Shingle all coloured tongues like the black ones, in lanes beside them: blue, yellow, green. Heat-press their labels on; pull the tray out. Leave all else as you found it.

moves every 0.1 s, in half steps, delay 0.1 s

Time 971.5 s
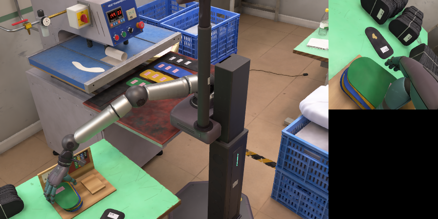C535 R373804527504600504436506423096t515482620i521612621m504612622r487613619l472610599e460715584

R512504508
R520500516
R525496522
R522486520
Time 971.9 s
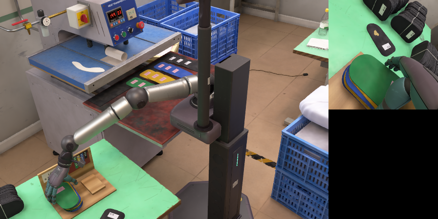C535 R374805528506600507436510424096t515482620i521612621m504612622r487613619l472610599e460717583

R517474513
R514466509
R516464509
R520464510
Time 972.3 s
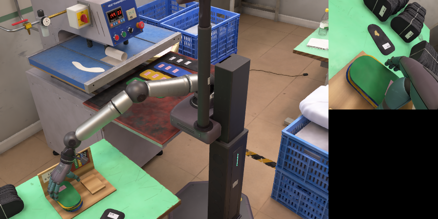C535 R377802530506600507436509424096t515482620i521612621m504612622r487613619l472610599e461709584

R523464512
R525466513
R525464513
R525466513
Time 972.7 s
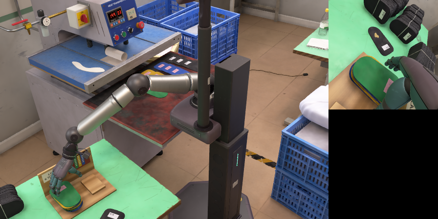C535 R380796532506600507436509424096t515482620i521612621m504612622r487613619l472610599e463701585

R525464513
R525466513
R523468514
R516476509
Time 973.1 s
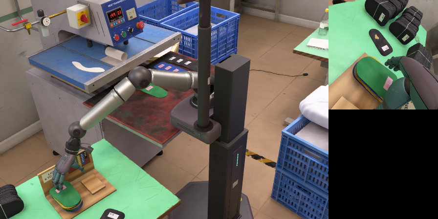C535 R384791534506600507436509424096t515482620i521612621m504612622r487613619l472610599e465693586

hold
hold
hold
R505498503491510508500e506488501
R505496503486516513500
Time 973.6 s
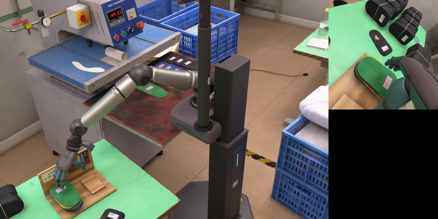C535 R385789535506600507436510424096t515482620i521612621m504612622r487613619l472610599e466690587

R507498505486516513500
hold
R502498502
hold
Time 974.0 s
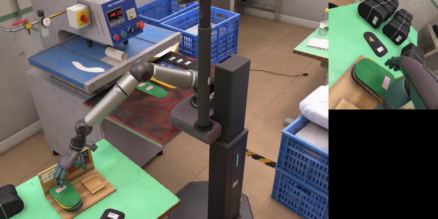C535 R385789535501600501430501428096t515482620i521612621m504612622r487613619l472610599e468686589

hold
R494508491
R484522479498498502500
R467542460498496502500
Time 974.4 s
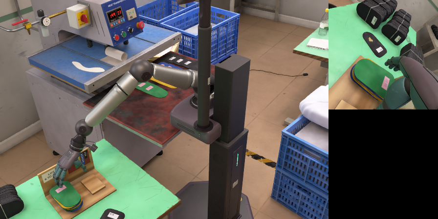C535 R385790535500600500430500429096t515482620i521612621m504612622r487613619l472610599e467687589

R455558446496496503500
R457568449496496503500
R468572462496496503500
R484558479496496503500
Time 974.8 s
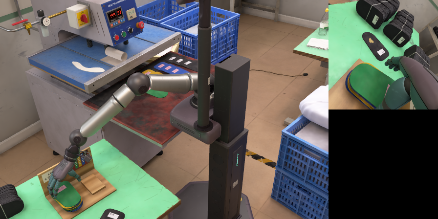C535 R378799527499600499432499427096t515482620i521612621m504612622r487613619l472610599e463700585

R494540491496496503500
R500520498
R500508502498498502500
hold
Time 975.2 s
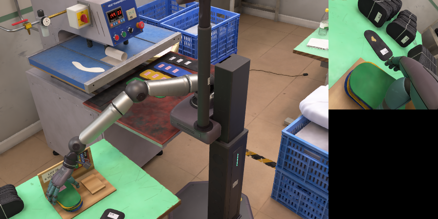C535 R376806525498600497433497426096t515482620i521612621m504612622r487613619l472610599e461709584

hold
hold
Rt500504502i500495503m500494503r500493503l500492505
Rt500512504i500489505m500488503r500487503l501488507
Ri500488504m500488503
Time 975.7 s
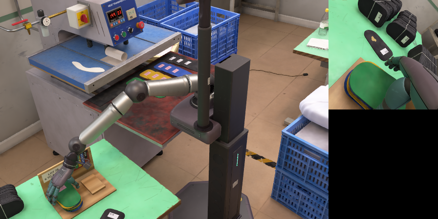C535 R376806525498600497433496426096t515483621i521611621m504611623r487612619l472608600e460710585

Rt500509502i500489502m500490501r500489501
Rt500504501i500488500m500487500r500487500l500498501
Rt500496499i500491500m500488500r500488500
Rt500495498i500500501m500501500r501500500l500496502
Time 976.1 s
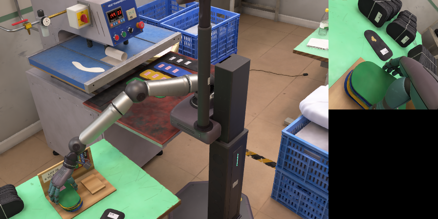C535 R376806525498600497433496426090t515492624i521597625m504597625r487596622l473598606e460710585

Rt500501500i500503501r500502500
Rt499504501i500499500m500502500r501500500l500495502
Rt500505502r500499500
R504496499t500506503i500494500m500495500l500497501
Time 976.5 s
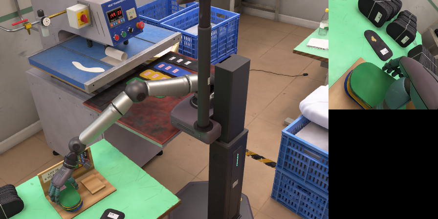C535 R376806525498600497433496425092t515489623i521595626m504597625r488594622l472594608e460710585

R504490499t500507503m500495500l500496501
R504478499
R506454499i500496500m500497500
R507428496
